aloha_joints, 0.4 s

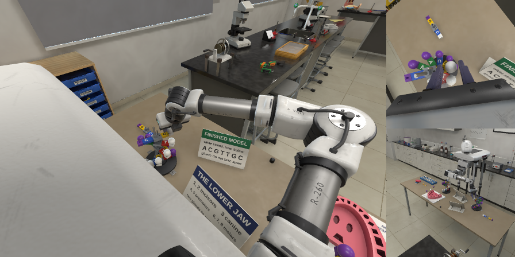R joints 2 104 -92 114 -99 60 48, 529 474 197, 15 48 -87, 94 -34 -2, 37. Torso joints 685. Base. Head 44 43. Camera 230 58 662, 53 51 -68, 69 -72 0
[0.042, 1.810, -1.604, 1.995, -1.732, 1.048, 0.840, 0.34, 0.685, 0.000, 0.000, 0.000, 0.765, 0.750]

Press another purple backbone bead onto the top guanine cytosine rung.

[0.197, 1.837, -1.525, 2.078, -1.649, 1.064, 0.762, 0.43, 0.685, 0.000, 0.000, 0.000, 0.765, 0.750]
